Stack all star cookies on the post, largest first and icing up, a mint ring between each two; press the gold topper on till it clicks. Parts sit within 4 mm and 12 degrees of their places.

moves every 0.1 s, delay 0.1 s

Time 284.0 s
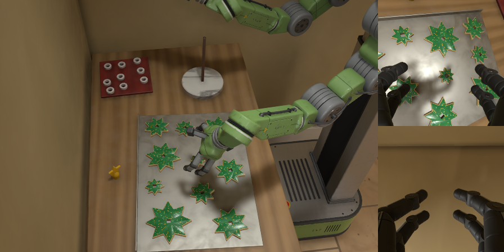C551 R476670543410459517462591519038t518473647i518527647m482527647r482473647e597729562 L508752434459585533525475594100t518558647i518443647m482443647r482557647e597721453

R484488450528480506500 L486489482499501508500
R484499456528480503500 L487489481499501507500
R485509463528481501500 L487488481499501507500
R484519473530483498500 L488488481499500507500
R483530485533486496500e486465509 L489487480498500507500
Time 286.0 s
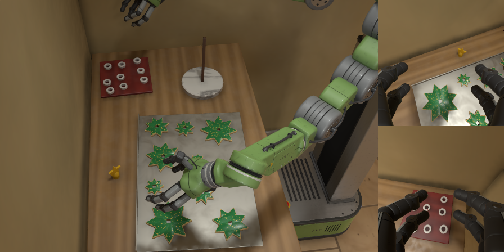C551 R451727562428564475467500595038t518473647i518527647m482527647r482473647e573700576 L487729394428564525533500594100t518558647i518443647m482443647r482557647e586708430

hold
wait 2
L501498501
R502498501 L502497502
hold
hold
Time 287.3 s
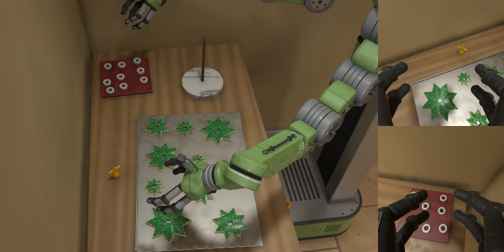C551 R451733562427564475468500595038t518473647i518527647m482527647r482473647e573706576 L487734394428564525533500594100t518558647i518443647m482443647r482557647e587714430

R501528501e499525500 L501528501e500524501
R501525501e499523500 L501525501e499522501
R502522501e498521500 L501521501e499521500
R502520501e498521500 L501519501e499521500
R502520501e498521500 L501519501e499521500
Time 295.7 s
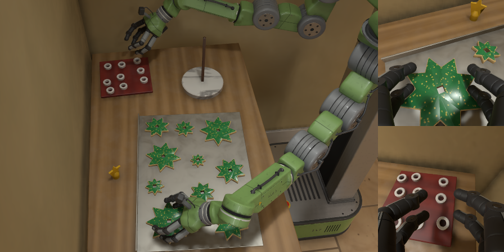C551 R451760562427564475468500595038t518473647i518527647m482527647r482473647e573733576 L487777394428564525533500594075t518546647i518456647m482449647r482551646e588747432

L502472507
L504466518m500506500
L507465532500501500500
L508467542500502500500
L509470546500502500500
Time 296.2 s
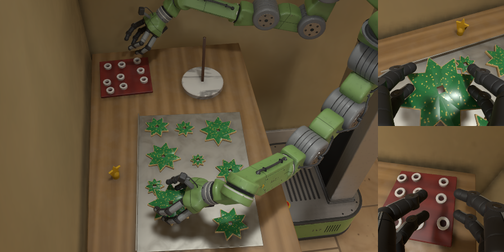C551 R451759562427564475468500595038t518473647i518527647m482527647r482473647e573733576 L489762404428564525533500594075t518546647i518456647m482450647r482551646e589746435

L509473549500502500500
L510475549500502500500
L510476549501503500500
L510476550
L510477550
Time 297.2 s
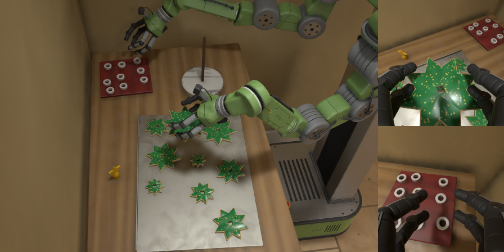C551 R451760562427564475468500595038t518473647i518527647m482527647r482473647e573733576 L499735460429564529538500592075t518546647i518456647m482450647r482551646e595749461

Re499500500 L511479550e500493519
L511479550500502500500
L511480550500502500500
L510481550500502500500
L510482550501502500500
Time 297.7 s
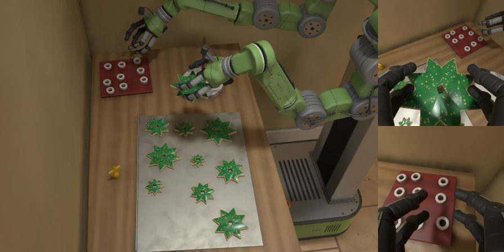C551 R451760563427564475468500595038t518473647i518527647m482527647r482473647e573733576 L505724488430564531541500591075t518546647i518456647m482450647r482551646e595745473

L510484550501502500500
L511485551500502500500e495494523
L511487551500502500500
L511491551
L511497552500502500500
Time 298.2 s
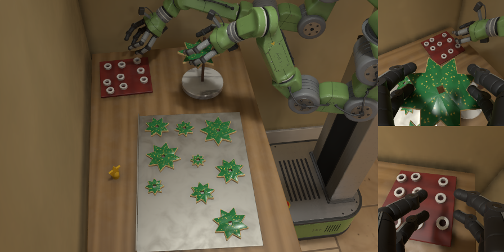C551 R451760563427564475468500595038t518473647i518527647m482527647r482473647e573733576 L510717516431565533544500590075t518546647i518456647m482450647r482551646e594741486

L511502548
L509504540501502500500
L507504529
Re499499500 L505503518e499505510
L503502509
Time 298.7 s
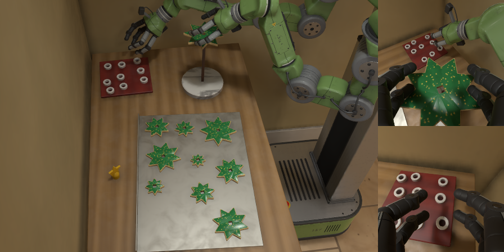C551 R451760563427564475468500595038t518473647i518527647m482527647r482473647e573733576 L514720536432565535546500589075t518546647i518456647m482450647r482551646e596742495

L502500503
hold
hold
hold
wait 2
L501500497
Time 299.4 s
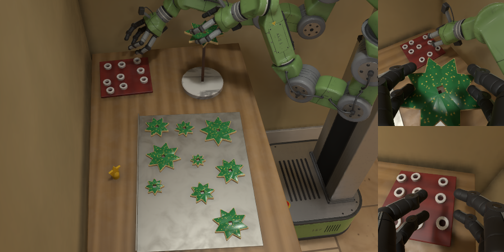C551 R451760563427564475468500595038t518473647i518527647m482527647r482473647e573733576 L514720537432565535546500589075t518546647i518456647m482450647r482551646e596743496

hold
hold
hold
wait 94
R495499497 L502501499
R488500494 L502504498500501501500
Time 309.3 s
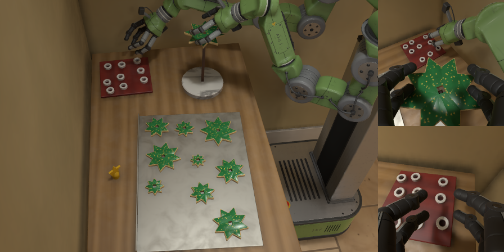C551 R451760563427564475468500595038t518473647i518527647m482527647r482473647e573733576 L514720536432565535546500589075t518546647i518456647m482450647r482551646e596743495

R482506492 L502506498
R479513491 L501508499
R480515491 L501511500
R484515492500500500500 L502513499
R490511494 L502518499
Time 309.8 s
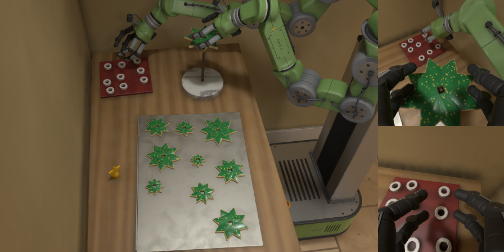C551 R439766558428565475467500595038t518473647i518527647m482527647r482473647e562730574 L514726536432564536547500588075t518546647i518456647m482450647r482551646e598748494

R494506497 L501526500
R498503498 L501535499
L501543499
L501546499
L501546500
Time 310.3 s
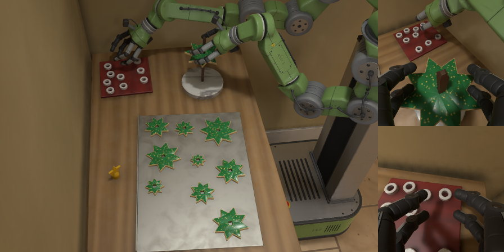C551 R437769557428564475468500595038t518473647i518527647m482527647r482473647e560730574 L514746536432564536547500588075t518546647i518456647m482450647r482551646e607759490

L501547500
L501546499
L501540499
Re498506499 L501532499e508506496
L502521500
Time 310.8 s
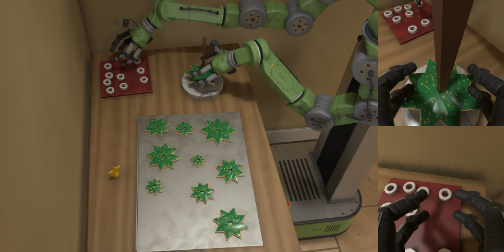C551 R437768557428564475468500595038t518473647i518527647m482527647r482473647e560730574 L514768536432564536547500588075t518546647i518456647m482450647r482551646e615768485

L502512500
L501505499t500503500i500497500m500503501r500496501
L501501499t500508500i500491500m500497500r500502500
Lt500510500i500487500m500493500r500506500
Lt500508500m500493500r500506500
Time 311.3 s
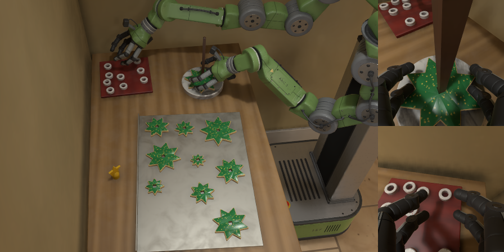C551 R437768557428564475468500595038t518473647i518527647m482527647r482473647e560732574 L514773536432564536547500588086t518552647i518450647m482448647r482552647e618769484

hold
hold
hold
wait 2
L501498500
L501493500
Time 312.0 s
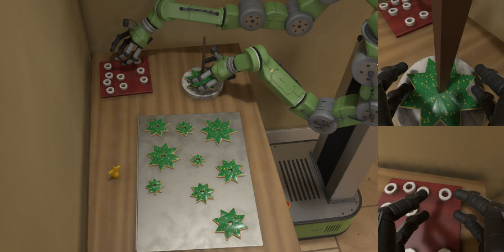C551 R437769557428564475468500595038t518473647i518527647m482527647r482473647e560732574 L514773536432564536547500588099t518558647i518443647m482442647r482558647e618769484

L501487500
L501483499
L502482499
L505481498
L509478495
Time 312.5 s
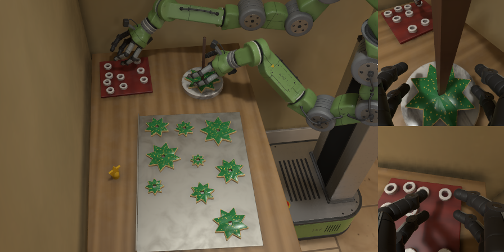C551 R437769557428564475468500595038t518473647i518527647m482527647r482473647e560732574 L515765536432564536547500588099t518558647i518443647m482442647r482558647e616767485

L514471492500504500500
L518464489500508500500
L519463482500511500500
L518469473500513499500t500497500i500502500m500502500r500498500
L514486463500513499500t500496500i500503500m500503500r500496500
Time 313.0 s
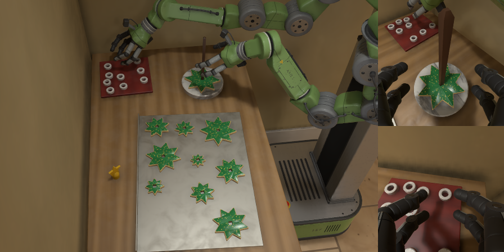C551 R438768557428564475468500595038t518473647i518527647m482527647r482473647e560732574 L524747528438564546560500580098t518557647i518443647m482443647r482557647e616760482

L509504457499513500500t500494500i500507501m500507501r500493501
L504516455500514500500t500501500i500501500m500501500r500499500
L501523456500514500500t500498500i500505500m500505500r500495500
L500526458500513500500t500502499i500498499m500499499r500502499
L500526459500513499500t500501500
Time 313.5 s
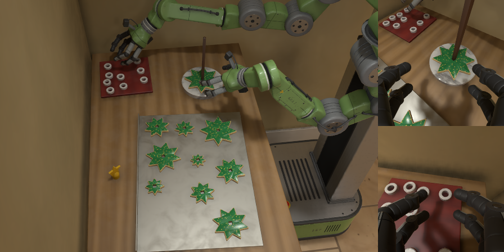C551 R437769557428564475468500595038t518473647i518527647m482527647r482473647e560732574 L526755504452564560578500562089t518553647i518448647m482448647r482552647e618761474

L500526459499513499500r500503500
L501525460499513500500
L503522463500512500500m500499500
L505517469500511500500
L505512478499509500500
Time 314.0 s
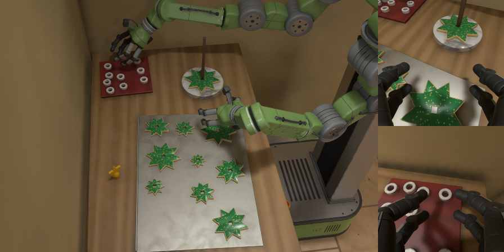C551 R437769557428564475468500595038t518473647i518527647m482527647r482473647e560732574 L527767485466564569590500544094t518555647i518446646m482446647r482555647e614760469

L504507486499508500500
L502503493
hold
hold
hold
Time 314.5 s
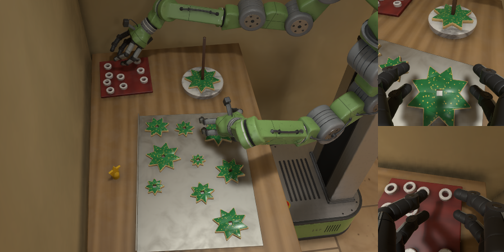C551 R437769557428564475468500595038t518473647i518527647m482527647r482473647e560732574 L528770480473564572594500535094t518555647i518446646m482446647r482555647e611758465

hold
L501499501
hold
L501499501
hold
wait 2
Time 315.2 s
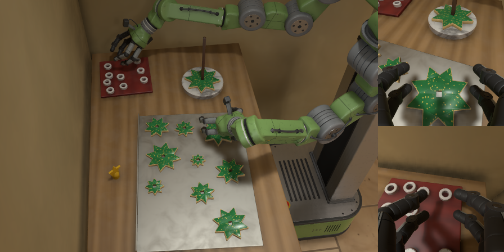C551 R437769557428564475468500595038t518473647i518527647m482527647r482473647e560732574 L528770480473564572594500535094t518555647i518446646m482446647r482555647e611758466

R501499493500495500500e495500500 L500500499
R501497485500489500500 L500500498500501500500
R502492479501486500500 L500500498
R502488475500484500500
R502494475500484500500
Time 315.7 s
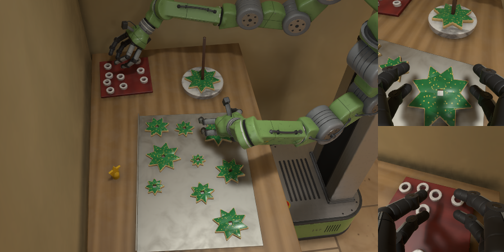C551 R438767550433565464453500588038t518473647i518527647m482527647r482473647e558731573 L528770480473564572594500535094t518555647i518446646m482446647r482555647e610758465

R502503478500485500500
R502507484500486500500
R501506492499489500500
R501503497499494500500
hold
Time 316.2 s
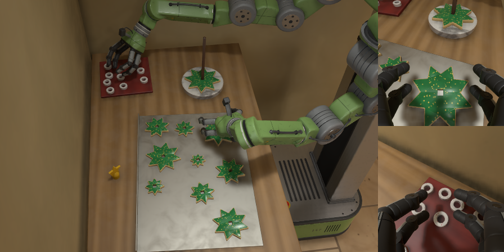C551 R438769540444564448432500573038t518473647i518527647m482527647r482473647e551726574 L528770480473564572594500535094t518555647i518446646m482446647r482555647e610758465

R502499500
hold
R502501500
R502507501
R502513501
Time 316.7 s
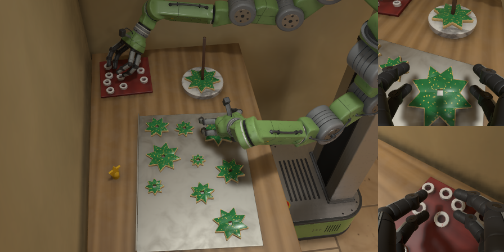C551 R438770540444564448432500573038t518473647i518527647m482527647r482473647e551727574 L528770480473564572594500535094t518555647i518446646m482446647r482555647e610758465

R502515501
R502512500
R502508500
R502504500
hold
